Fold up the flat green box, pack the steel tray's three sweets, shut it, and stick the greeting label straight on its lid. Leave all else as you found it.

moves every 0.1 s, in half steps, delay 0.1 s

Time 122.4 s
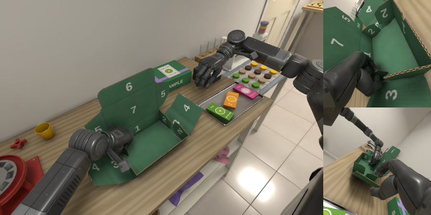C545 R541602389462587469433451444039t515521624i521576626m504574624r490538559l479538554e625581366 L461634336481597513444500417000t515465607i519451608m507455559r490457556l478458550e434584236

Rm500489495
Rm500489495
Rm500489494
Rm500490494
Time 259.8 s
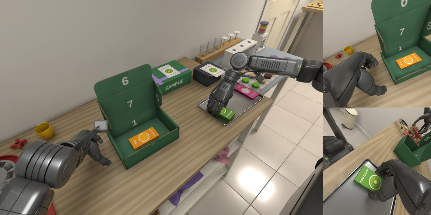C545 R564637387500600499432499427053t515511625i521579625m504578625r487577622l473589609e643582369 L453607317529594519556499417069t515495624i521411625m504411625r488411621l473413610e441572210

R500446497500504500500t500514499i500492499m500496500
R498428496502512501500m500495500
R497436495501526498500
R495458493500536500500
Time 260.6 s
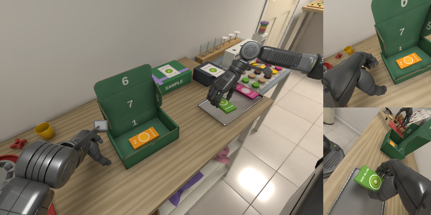C545 R562623386500600500413500451050t515513625i521578625m504578625r487578622l472590609e649579365 L453607317529594519556499417069t515495624i521411625m504411625r488411621l473413610e441572210

R494482492500540500500
R494482492502540501500
R492484494502540501500t499513498
R492484494500542500500
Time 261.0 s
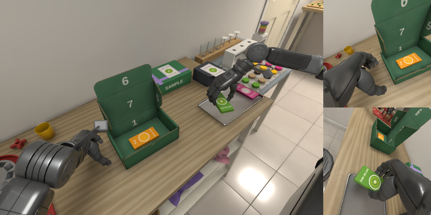C545 R560620385500600500403500478050t515513625i521578625m504578626r487577622l472590609e654579363 L453607317529594519556499417069t515495624i521411625m504411625r488411621l473413610e441572210

R492484494500542500500
R492482494500542500500
R491484492500540500500
R488484490500540500500e503490500
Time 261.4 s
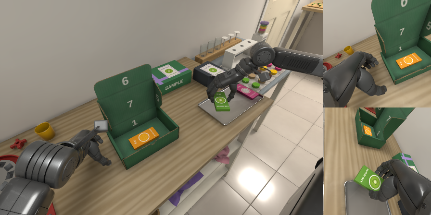C545 R559617384500600500400500507050t514513624i521578625m504578626r487577622l472590609e656578361 L453607317529594519556499417069t515495624i521411625m504411625r488411621l473413610e441572210

R483484486500540500500e493486505
R474484481500542500500
R465486476500542500500
R448486465500540500500
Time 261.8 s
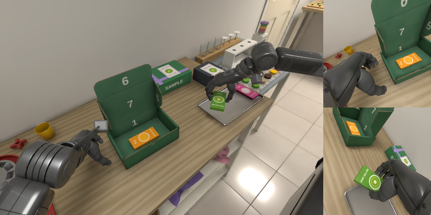C545 R555614382500600500406500535050t514513624i521578625m504578626r487577622l472590609e655576362 L453607317529594519556499417069t515495624i521411625m504411625r488411621l473413610e441572210

R429488451500538500500
R411492442500532500500
R402494437499526502500e381462544
R403496435499522502500e371462534
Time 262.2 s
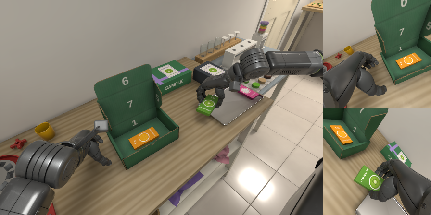C545 R544613375500600500417500556050t514513624i521578625m504578626r487577622l472590609e640572370 L453607317529594519556499417069t515495624i521411625m504411625r488411621l473413610e441572210

R403494435500522500500
R403496435500522500500
R403496435502522501500
R403496435500520503500e357476485
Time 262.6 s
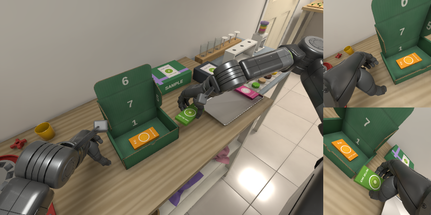C545 R521612360501600500429500570050t514513624i521578625m504578626r487577622l472590609e612565375 L453607317529594519556499417069t515495624i521411625m504411625r488411621l473413610e441572210

R404494437499520502500e361478474
R402498445500518500500e367482463
R397504462500516500500
R392506489502512501500t501513499m500496499r500498500
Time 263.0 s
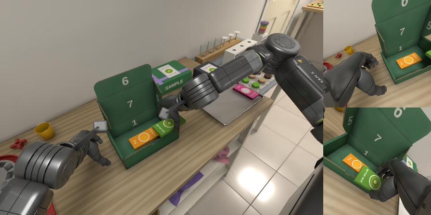C545 R501612348500600500439500579050t514513624i521578625m504578626r487577622l472590609e584561371 L452607317529594519556499417069t515495624i521411625m504411625r488411621l473413610e441572210

R394512519
R421512530
R461508522
hold
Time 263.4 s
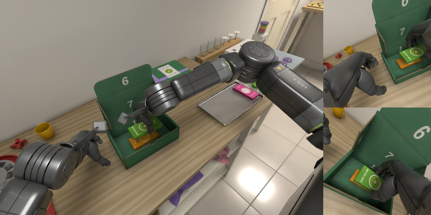C545 R480614349501600500444500583050t515513625i521578625m504578626r487577622l472590609e566563363 L452607317529594519556499417069t515495624i521411625m504411625r488411621l473413610e441572210

hold
hold
hold
hold
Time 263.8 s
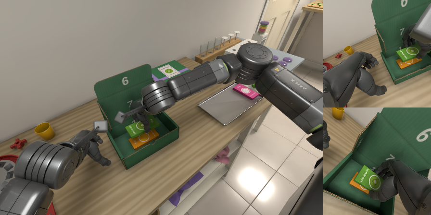C545 R479615350500600500443500582050t515513625i521578625m504578626r487577622l472590609e566564363 L453607317529594519556500417069t515495624i521411625m504411625r488411621l473413610e441572210

hold
R504498501
hold
hold
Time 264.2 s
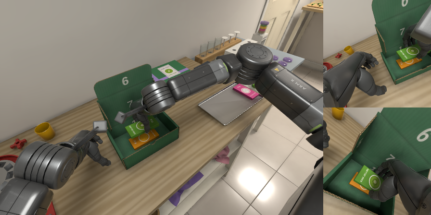C545 R479615350500600500443500582050t515513625i521578625m504578626r487577622l472590609e566564363 L452607317529594519556499417069t515495624i521411625m504411625r488411621l473413610e441572210

R503496500
hold
R502502501
R501526506
R498554509e492526501
R498570509e493532502
R499570504e492536501
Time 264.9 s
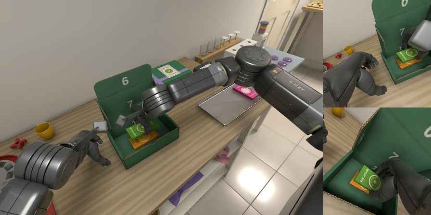C545 R478620351500600500443500582050t515513625i521578625m504578626r487577622l472590609e565567364 L452607317529594519556499417069t515495624i521411625m504411625r488411621l473413610e441572210

R502556501e496530502
R503538500
R503518500
hold
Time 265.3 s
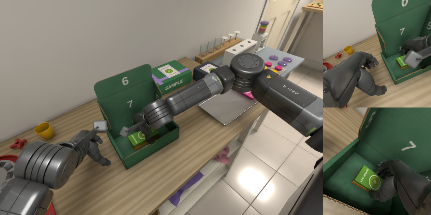C545 R478633352500600500443500582050t515513625i521578625m504578625r487577622l472590609e564573364 L452607317529594519556499417069t515495624i521411625m504411625r488411621l473413610e441572210

R503502500
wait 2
Rt500507500i500497500m500498500r500499500
Rt500501500i500501500m500500501r500499500
Rt500499500m500501500r500501500l500501500
Rt500499500i500502500m500502500r500502500l500502499
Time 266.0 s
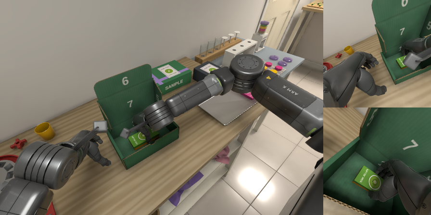C545 R478633352500600501443499582051t515512625i521578625m504578626r487577622l472590609e564573364 L452607317529594519556499417069t515495624i521411625m504411625r488411621l473413610e441572210

Rt500498500i500502500m500503499r500503500l500503499
Rt500498500i500503500m500503500r500503500l500504499
Rt500496500i500505500m500506500r500508500l499505498
Rt500498500l500503499
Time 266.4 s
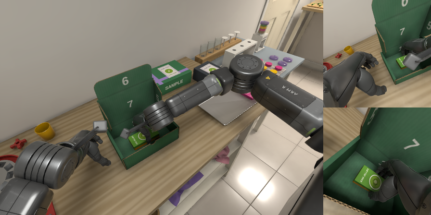C545 R478634352500600500443500582056t515510625i521581625m504581625r487580622l473592608e564573364 L452607317529594519556499417069t515495624i521411625m504411625r488411621l473413610e441572210

Ri500503500l500501500
Rr500501500l500499500
R503472500l500498501
R503428500l500497501
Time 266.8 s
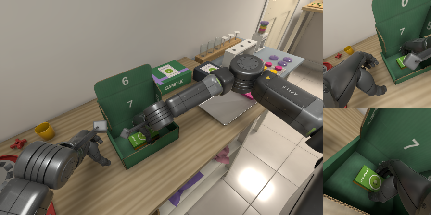C545 R478634352500600500443500582063t515508625i521585625m504586625r487587622l473593608e564573364 L452607317529594519556499417069t515495624i521411625m504411625r488411621l473413610e441572210

R518402491l500497501
R546410476l500497501e531446507
R578434468
R598456475498498499500
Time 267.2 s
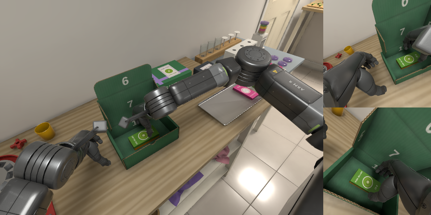C545 R481618350500600501443499582063t515508625i521585625m504586625r487586622l473589609e568565365 L452607317529594519556499417069t515495624i521411625m504411625r488411621l473413610e441572210

R608476498498492499500
R607488531498488499500
R603496554500484500500e624506535
R599500566500482500500e635514528
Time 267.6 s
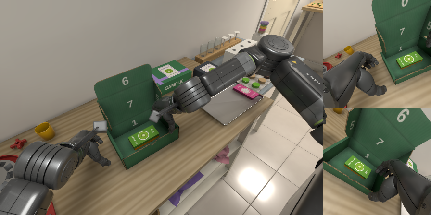C545 R501612349500600500440499580063t515508625i521585625m504586625r487586622l473588609e585562371 L452607317529594519556499417069t515495624i521411625m504411625r488411621l473413610e441572210

R597500567498482499500e637516517
R595500568498482499500
R596500569500482500500
R595500568500482500500
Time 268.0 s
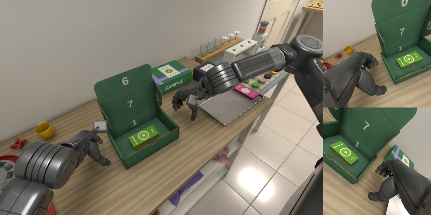C545 R521612363500600500430500571063t515508625i521585625m504586625r487586622l473588609e613565375 L453607317529594519556499417069t515495624i521411625m504411625r488411621l473413610e441572210

R596500569500482500500
R595500568500482500500
R596502569501480498500
R595504568501474498500
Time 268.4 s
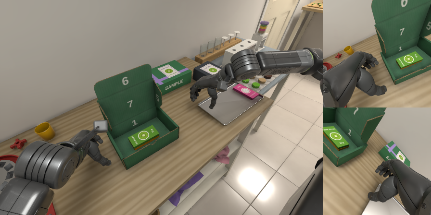C545 R538612375499600500422500563063t515508625i521585625m504586625r487586622l473588609e639572370 L453607317529594519556499417069t515495624i521411625m504411625r488411621l473413610e441572210

R590506564500468500500
R587508558500462500500
R579510552500460500500
R571512549501458498500
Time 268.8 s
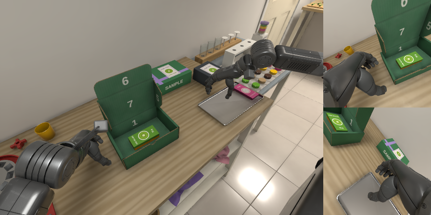C545 R559614390499600499410500544063t515508625i521585625m504586625r487586622l473588609e656577361 L453607317529594519556499417069t515495624i521411625m504411625r488411621l473413610e441572210

R564512545501458498500
R558510540501458498500
R558510537500458500500
R556512536502458501500
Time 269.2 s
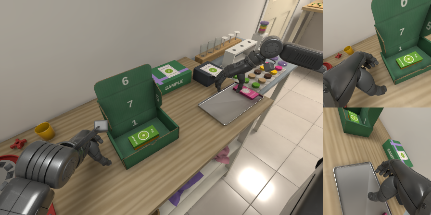C545 R573617400500600499401500516063t515508625i521585625m504586625r487586622l473588609e661579357 L453607317529594519556499417069t515495624i521411625m504411625r488411621l473413610e441572210

R558512537502458501500
R556512536501458498500e487496513
R556510536501458498500e480490518
R555510537501458498500
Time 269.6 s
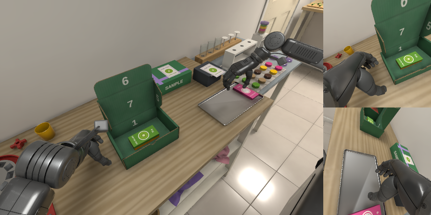C545 R583619407499600499400499491063t515508625i521585625m504586625r487586622l473588609e660579358 L453607317529594519556499417069t515495624i521411625m504411625r488411621l473413610e441572210

R558512537501458498500
R556512536501460498500
R556510536501460498500
R556512539501458498500
